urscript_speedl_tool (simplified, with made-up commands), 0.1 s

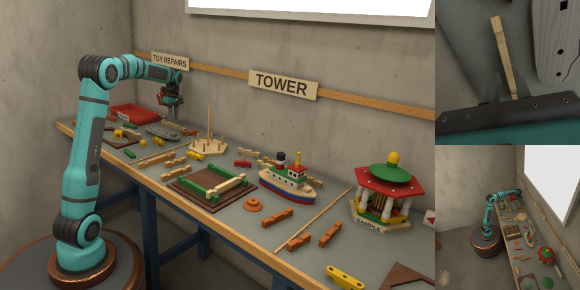R -225 573 1696, 0 100 0, -69 0 -72, 26. Base. Camera 636, 1 40 92, 100 -4 0

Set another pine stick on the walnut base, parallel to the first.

speedl(in_tool([0.000, -0.003, 0.073, 0.00, 0.00, 0.00]), a=5)
rq_move(195)
set_base([0.000, 0.000, 0.00])
